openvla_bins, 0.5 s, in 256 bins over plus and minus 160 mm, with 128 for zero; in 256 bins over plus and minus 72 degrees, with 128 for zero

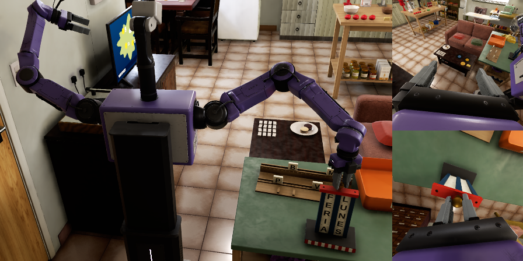R 508 188 1362, 3 86 52, 98 -13 15, 25. L -503 -477 1778, 87 21 44, 23 60 -76, 94. Base. Camera 1148, -3 -86 -52

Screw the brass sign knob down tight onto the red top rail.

127 128 128 131 213 180 42 128 128 128 128 128 128 255 128 128 128
